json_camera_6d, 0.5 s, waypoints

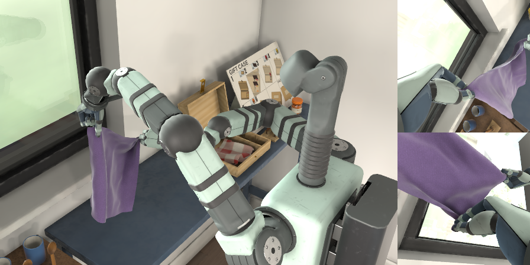R -167 23 1484, -56 -5 83, -82 -12 -56, 0, tips 12 34 106, 16 41 105, 5 38 53, -8 36 47. L -274 -1 1314, 4 89 46, 63 34 -70, 0, tips 13 -34 105, 14 -44 106, 5 -37 56, -9 -34 50. Base. Camera 1119, 2 -84 -54
{"right": {"position": [-0.167, 0.023, 1.484], "rotation": [-0.131, 0.991, -0.028, -0.818, -0.124, -0.561], "gripper": 0.000, "thumb": [0.012, 0.034, 0.106], "index": [0.016, 0.041, 0.105], "middle": [0.005, 0.038, 0.053], "ring": [-0.008, 0.036, 0.047]}, "left": {"position": [-0.274, -0.001, 1.314], "rotation": [0.777, -0.321, 0.541, 0.627, 0.336, -0.703], "gripper": 0.000, "thumb": [0.013, -0.034, 0.105], "index": [0.014, -0.044, 0.106], "middle": [0.005, -0.037, 0.056], "ring": [-0.009, -0.034, 0.050]}, "base": [0.000, 0.000, 0.000]}

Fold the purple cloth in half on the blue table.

{"right": {"position": [-0.132, 0.016, 1.503], "rotation": [-0.114, 0.929, -0.353, -0.873, -0.263, -0.410], "gripper": 0.000, "thumb": [0.014, 0.047, 0.102], "index": [0.016, 0.031, 0.101], "middle": [0.005, 0.038, 0.053], "ring": [-0.008, 0.035, 0.047]}, "left": {"position": [-0.245, 0.015, 1.334], "rotation": [0.793, -0.313, 0.523, 0.609, 0.362, -0.706], "gripper": 0.000, "thumb": [0.013, -0.045, 0.101], "index": [0.016, -0.033, 0.102], "middle": [0.005, -0.038, 0.053], "ring": [-0.009, -0.035, 0.048]}, "base": [0.000, 0.000, 0.000]}
